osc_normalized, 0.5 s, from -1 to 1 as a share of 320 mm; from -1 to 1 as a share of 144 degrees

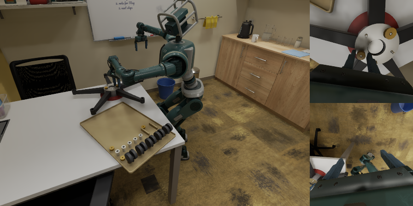R 368 -401 232, 1 0 -100, -70 -72 -1, 110. L 496 104 85, 0 0 -100, 90 -44 0, 33. Base. Camera 84 1297 733, 8 -83 -56, -100 -9 -1

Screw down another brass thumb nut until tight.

[0.000, 0.000, 0.000, 0.000, 0.000, 0.000, -1.00, 0.000, 0.000, 0.002, 0.002, -0.002, 0.010, 0.66, 0.000, 0.000, 0.000]
